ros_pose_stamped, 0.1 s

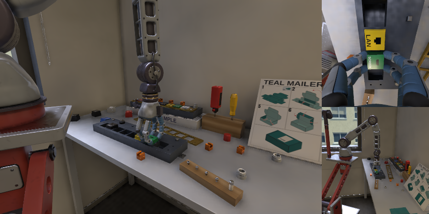R 313 -382 51, 1 1 -100, 49 -87 0, 34, tips 19 -25 145, 18 25 146, -18 25 146, -18 -25 145. Camera -221 -188 324, 88 -39 -25, -41 -91 -1
pose: {position: {x: 0.3133, y: -0.3824, z: 0.0508}, orientation: {x: -0.967, y: -0.254, z: -0.003, w: 0.002}}
gripper: {position: 0.0338}
thumb: {thumb_x: 0.0187, thumb_y: -0.0245, thumb_z: 0.1454}
index: {index_x: 0.0184, index_y: 0.0253, index_z: 0.1458}
middle: {middle_x: -0.0184, middle_y: 0.0249, middle_z: 0.1455}
ring: {ring_x: -0.0184, ring_y: -0.0250, ring_z: 0.1452}

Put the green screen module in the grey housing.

pose: {position: {x: 0.3133, y: -0.3824, z: 0.0506}, orientation: {x: -0.967, y: -0.254, z: -0.004, w: 0.003}}
gripper: {position: 0.0340}
thumb: {thumb_x: 0.0187, thumb_y: -0.0247, thumb_z: 0.1452}
index: {index_x: 0.0184, index_y: 0.0258, index_z: 0.1463}
middle: {middle_x: -0.0184, middle_y: 0.0254, middle_z: 0.1460}
ring: {ring_x: -0.0184, ring_y: -0.0240, ring_z: 0.1455}
